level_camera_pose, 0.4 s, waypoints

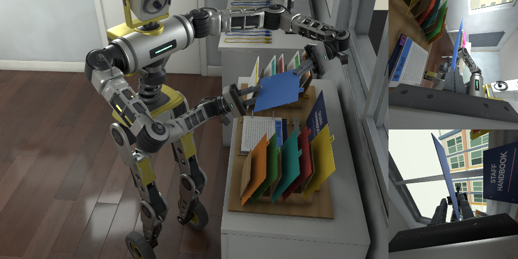R 188 804 1211, 90 -41 -12, 40 91 -10, 30. L 316 751 1240, -80 29 -53, -40 -91 10, 1. Base. Camera 1894, -3 62 78, 100 5 0
R547701553590459488540591490030 L579688560420529447460409510001 B500500500

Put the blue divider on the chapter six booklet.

R547701553591459488540591489000 L579688560420529447460409510000
